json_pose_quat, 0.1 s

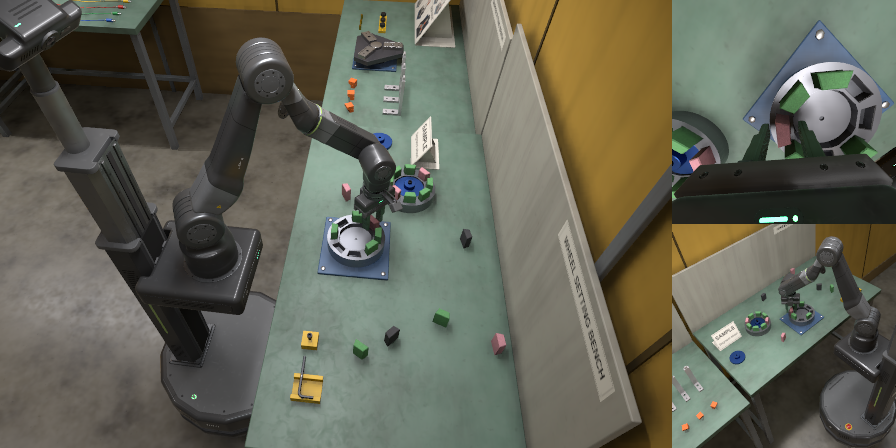R 503 147 937, 1 0 -100, -69 -72 0, 40. Base. Camera 508 -704 1949, -8 63 -77, 99 13 0
{"arm": {"position": [0.503, 0.147, 0.937], "rotation": [0.002, -0.927, 0.374, -0.002], "gripper": 0.040}, "base": [0.000, 0.000, 0.000]}

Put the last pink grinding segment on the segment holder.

{"arm": {"position": [0.501, 0.152, 0.957], "rotation": [0.001, -0.926, 0.378, -0.002]}}
